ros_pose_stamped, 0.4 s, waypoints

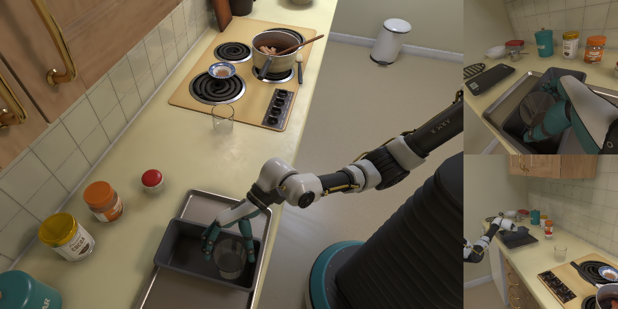R 643 -215 89, 37 62 -69, 88 -46 6, 89, tips 15 -5 125, 21 99 125, 4 99 125, -13 99 122, -28 99 105. Camera 737 -9 752, -27 -56 -78, -90 43 0
pose: {position: {x: 0.6431, y: -0.2155, z: 0.0890}, orientation: {x: -0.779, y: -0.485, z: -0.352, w: 0.181}}
gripper: {position: 0.0891}
thumb: {thumb_x: 0.0153, thumb_y: -0.0049, thumb_z: 0.1250}
index: {index_x: 0.0213, index_y: 0.0993, index_z: 0.1254}
middle: {middle_x: 0.0043, middle_y: 0.0991, middle_z: 0.1253}
ring: {ring_x: -0.0126, ring_y: 0.0992, ring_z: 0.1218}
little: {little_x: -0.0279, little_y: 0.0991, little_z: 0.1051}

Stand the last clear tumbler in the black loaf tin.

pose: {position: {x: 0.6259, y: -0.2515, z: 0.1290}, orientation: {x: -0.818, y: -0.422, z: -0.360, w: 0.152}}
gripper: {position: 0.0960}
thumb: {thumb_x: 0.0154, thumb_y: -0.0119, thumb_z: 0.1230}
index: {index_x: 0.0213, index_y: 0.1053, index_z: 0.1244}
middle: {middle_x: 0.0043, middle_y: 0.1061, middle_z: 0.1253}
ring: {ring_x: -0.0127, ring_y: 0.1072, ring_z: 0.1219}
little: {little_x: -0.0279, little_y: 0.1041, little_z: 0.1021}
